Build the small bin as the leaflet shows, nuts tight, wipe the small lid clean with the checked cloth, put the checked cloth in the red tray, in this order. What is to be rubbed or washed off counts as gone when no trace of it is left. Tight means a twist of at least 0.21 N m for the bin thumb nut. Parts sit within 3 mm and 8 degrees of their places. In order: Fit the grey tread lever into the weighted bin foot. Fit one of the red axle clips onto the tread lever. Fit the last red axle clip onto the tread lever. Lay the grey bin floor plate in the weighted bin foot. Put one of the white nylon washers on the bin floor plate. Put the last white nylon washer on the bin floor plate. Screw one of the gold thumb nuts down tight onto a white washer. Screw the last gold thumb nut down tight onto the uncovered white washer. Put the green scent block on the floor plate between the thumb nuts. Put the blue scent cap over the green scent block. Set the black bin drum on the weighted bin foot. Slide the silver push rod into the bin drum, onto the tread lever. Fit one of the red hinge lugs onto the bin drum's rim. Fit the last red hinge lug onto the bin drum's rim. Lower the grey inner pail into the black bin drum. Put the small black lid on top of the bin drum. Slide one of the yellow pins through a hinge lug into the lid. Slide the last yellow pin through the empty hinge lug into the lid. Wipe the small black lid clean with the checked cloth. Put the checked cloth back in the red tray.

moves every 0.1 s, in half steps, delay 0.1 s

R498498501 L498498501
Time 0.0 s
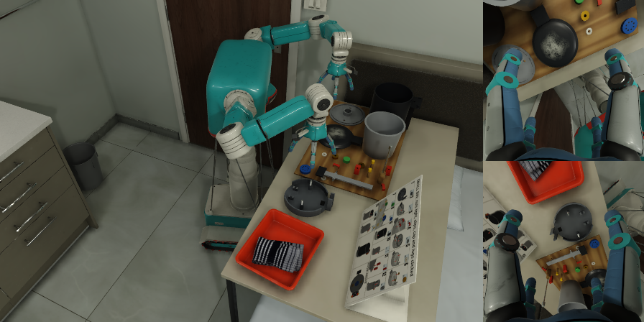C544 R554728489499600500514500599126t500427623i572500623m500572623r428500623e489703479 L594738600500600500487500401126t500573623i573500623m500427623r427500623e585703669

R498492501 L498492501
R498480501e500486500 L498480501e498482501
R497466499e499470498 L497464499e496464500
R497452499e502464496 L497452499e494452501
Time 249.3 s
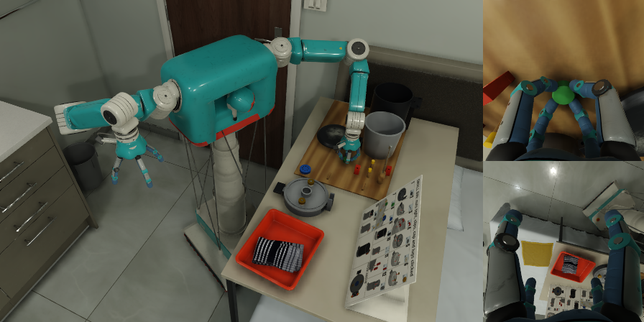C544 R419700445500600501581500558126t500427623i572500623m500572623r428500623e367679483 L610804560500600500402500520026t500520623i519500623m500480623r480500623e614707616

L473422474
L451432454
L438450438
L431468430
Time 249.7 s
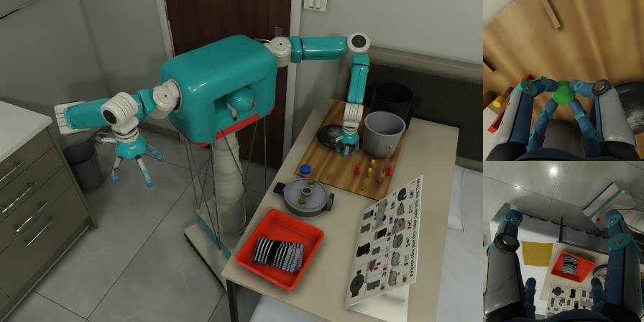C544 R419700445500600501581500558126t500427623i572500623m500572623r428500623e367679483 L603789552500600500402500520026t500520623i519500623m500480623r480500623e614701615

L427480427500498500500e492508416
L424486425e488508413
Re500498500 L424492425e483514411
L424496425e473518408
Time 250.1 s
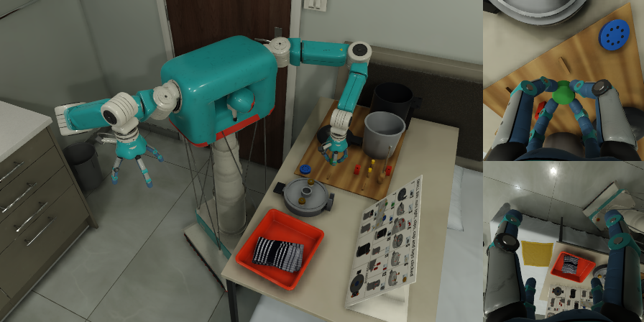C544 R419700445500600501581500558126t500427623i572500623m500572623r428500623e368680483 L587786536500600500402500519026t500520623i519500623m500480623r480500623e612702599

L426498425
L425502427
L424502425
L427506427
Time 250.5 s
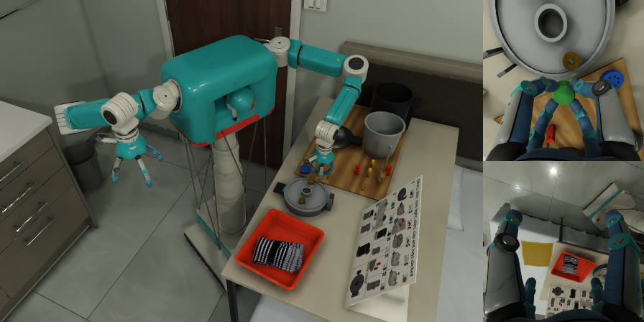C544 R419700445500600501581500558126t500427623i572500623m500572623r428500623e367679483 L571786519500600500402500519026t500520623i519500623m500480623r480500623e606706579

L436512438500498500500
L449514451t500493497i491500497m501511496r512500495
L471508473
hold
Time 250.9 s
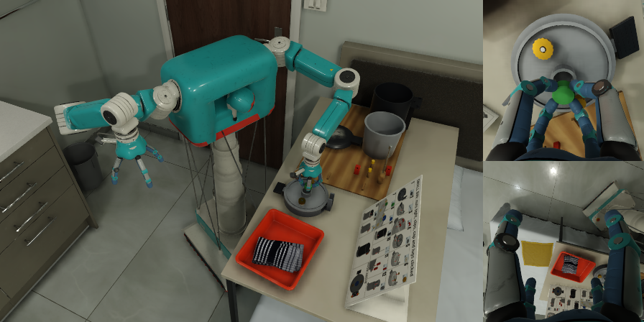C544 R419700445500600501581500558126t500427623i572500623m500572623r428500623e367679483 L558789506500600501402500518026t500520623i520500623m500480623r480500623e595711564

L500498502498500500500m501511495
L500498502m501511495
Lm501511495
L498504502m502511496
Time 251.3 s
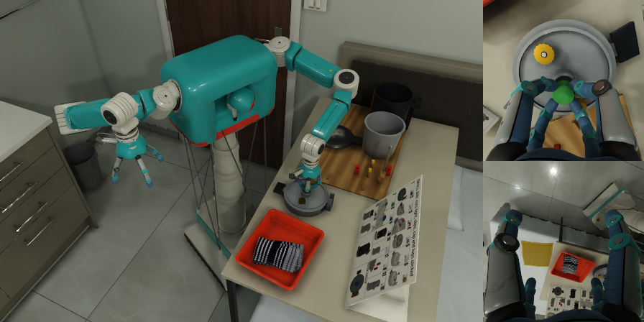C544 R419700445500600501581500558126t500427623i572500623m500572623r428500623e367679483 L558789506500600500402500518026t500520623i520500623m500480624r480500623e594711563

L498510504m502511496
L498512502m502511496
L500510502m502511495
L500510502m502511495
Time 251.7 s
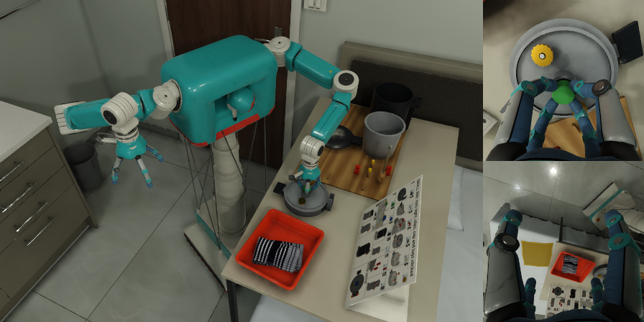C544 R419700445500600501581500558126t500427623i572500623m500572623r428500623e367679483 L558792506500600500402500518026t500520623i520500623m500480624r480500623e594712563

L500508502m502511495
L498504500m502511496
Lm502511496
Lm502511496
